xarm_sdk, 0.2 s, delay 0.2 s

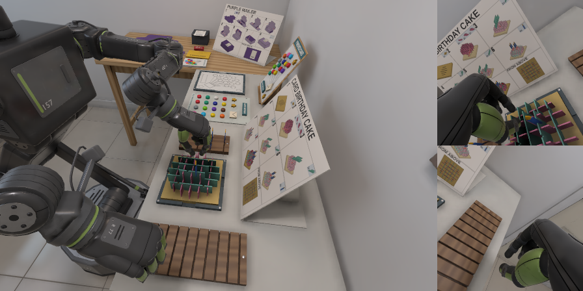R 526 -328 163, 0 0 -100, 99 11 0, 2, tips 15 34 125, 16 59 125, 6 44 74, -10 41 66, -21 39 60. L 536 -48 158, 5 1 -100, -97 -25 -6, 2, tips 15 -34 124, 16 -60 125, 6 -44 74, -10 -40 66, -22 -39 59. Base. Camera 667 -439 591, -13 70 -70, 97 22 5
right.set_servo_cartesian([526.2, -328.0, 163.1, 179.8, -0.2, 96.6])
right.set_gripper_position(20)
right.move_thumb(14.8, 34.2, 124.6)
right.move_index(15.9, 59.3, 125.0)
right.move_middle(6.3, 43.7, 74.3)
right.move_ring(-9.7, 40.6, 66.0)
right.move_little(-21.4, 39.2, 59.5)
left.set_servo_cartesian([535.7, -47.6, 157.7, -176.8, -0.2, -75.7])
left.set_gripper_position(21)
left.move_thumb(15.1, -34.3, 124.1)
left.move_index(15.6, -59.6, 125.4)
left.move_middle(6.3, -43.8, 74.1)
left.move_ring(-9.6, -40.2, 65.6)
left.move_little(-21.8, -39.2, 59.2)
base.move(0.0, 0.0, 0.0)

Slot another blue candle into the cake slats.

right.set_servo_cartesian([526.4, -327.0, 162.1, 179.8, -0.2, 96.6])
right.set_gripper_position(24)
right.move_thumb(14.7, 34.3, 124.6)
right.move_index(15.6, 59.8, 125.4)
right.move_middle(6.3, 43.6, 73.8)
right.move_ring(-9.8, 40.6, 65.3)
right.move_little(-21.1, 39.3, 58.9)
left.set_servo_cartesian([534.0, 43.2, 130.6, -176.5, 0.2, -76.2])
left.move_thumb(15.0, -34.2, 124.0)
left.move_index(15.5, -59.4, 125.3)
left.move_middle(6.3, -43.8, 74.2)
left.move_ring(-9.7, -40.5, 65.2)
left.move_little(-21.6, -39.1, 59.2)
base.move(-0.1, -0.1, 0.0)
